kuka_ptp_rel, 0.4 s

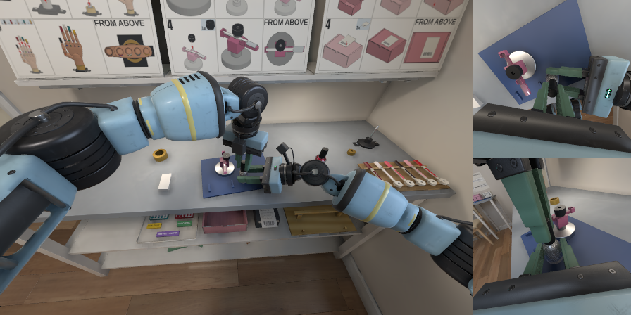R joints 85 40 -65 97 -69 30 -52, 573 -32 811, 27 92 -30, 96 -28 0, 32. L joints 128 1 -92 66 -85 91 36, 571 -32 858, -1 1 -100, -48 -88 0, 16. Torso joints 304. Base. Head -1 43. Camera 227 -2 1210, 73 -2 -68, -3 -100 0

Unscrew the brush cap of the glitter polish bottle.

R: GRIP(20.5)
L: PTP_REL {A1 1.26, A2 -0.15, A3 -2.09, A4 -0.12, A5 1.86, A6 -1.12, A7 48.78}
L: GRIP(7.7)
